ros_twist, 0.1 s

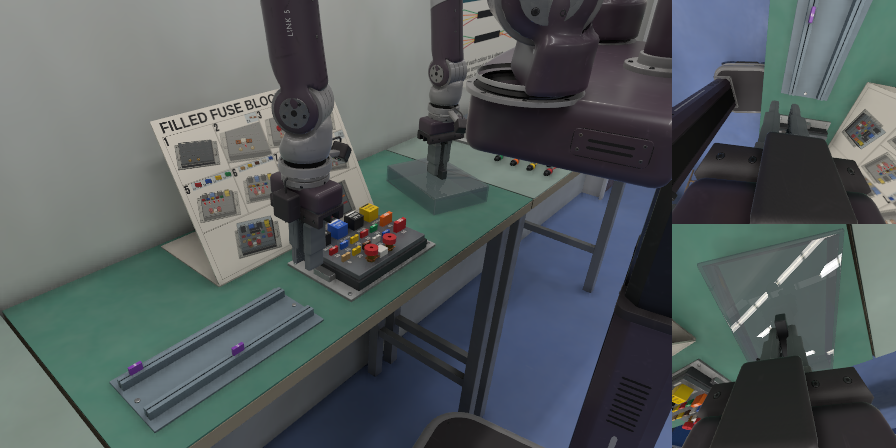R 343 -272 60, 0 0 -100, -49 -87 0, 13. L 295 297 137, 1 -1 -100, 99 -17 1, 16. Base. Camera -96 810 554, 48 -72 -49, -83 -56 1

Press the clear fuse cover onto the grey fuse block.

right_twist: {linear: {x: 0.000, y: 0.000, z: 0.000}, angular: {x: 0.00, y: 0.00, z: 0.00}}
right_gripper: {position: 0.000}
left_twist: {linear: {x: 0.000, y: 0.109, z: -0.014}, angular: {x: 0.00, y: 0.00, z: 0.00}}
left_gripper: {position: 0.016}
cmd_vel: {linear: {x: 0.000, y: 0.000}, angular: {z: 0.00}}
